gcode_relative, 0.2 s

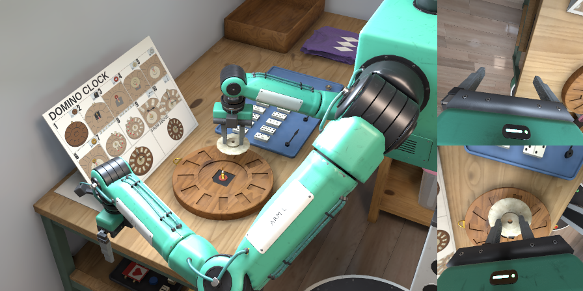R 534 -78 105, 0 0 -100, -92 -38 0, 38. L 574 402 121, 0 0 -100, 0 -100 0, 110. Base. Camera -80 1058 1155, 39 -66 -64, -87 -49 -2

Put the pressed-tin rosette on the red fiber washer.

T1 G91 G1 X-5.4 Y46.5 Z-1.1 A0.0 B0.0 C0.0 S28.2
